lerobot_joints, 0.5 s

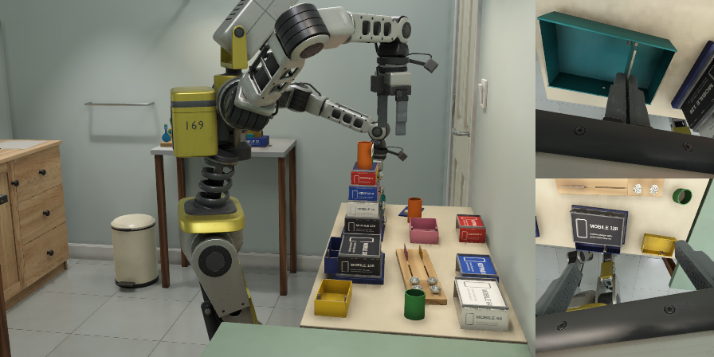R joints -19 125 36 112 -55 88 -142, 362 -293 376, 0 0 -100, 0 -100 0, 110. L joints 82 41 -105 70 92 -74 8, 510 291 69, -9 3 -100, -38 -93 0, 1. Torso joints 465. Base. Camera -120 -1643 577, 14 97 -22, 99 -15 -2
{"right_j1.pos": -19.4, "right_j2.pos": 125.2, "right_j3.pos": 35.7, "right_j4.pos": 112.2, "right_j5.pos": -55.1, "right_j6.pos": 87.8, "right_j7.pos": -141.5, "right_grip.pos": 100, "left_j1.pos": 81.9, "left_j2.pos": 40.6, "left_j3.pos": -104.8, "left_j4.pos": 70.1, "left_j5.pos": 91.8, "left_j6.pos": -74.4, "left_j7.pos": 7.6, "left_grip.pos": 1, "t1.pos": 464.9, "forward.pos": 0.0, "left.pos": 0.0, "turn_left.pos": 0.0}

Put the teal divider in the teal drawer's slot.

{"right_j1.pos": -19.5, "right_j2.pos": 125.1, "right_j3.pos": 35.6, "right_j4.pos": 112.4, "right_j5.pos": -55.3, "right_j6.pos": 87.5, "right_j7.pos": -141.5, "right_grip.pos": 100, "left_j1.pos": 81.6, "left_j2.pos": 42.3, "left_j3.pos": -105.2, "left_j4.pos": 72.8, "left_j5.pos": 90.4, "left_j6.pos": -71.2, "left_j7.pos": 9.0, "left_grip.pos": 0, "t1.pos": 466.6, "forward.pos": 0.0, "left.pos": 0.0, "turn_left.pos": 0.0}
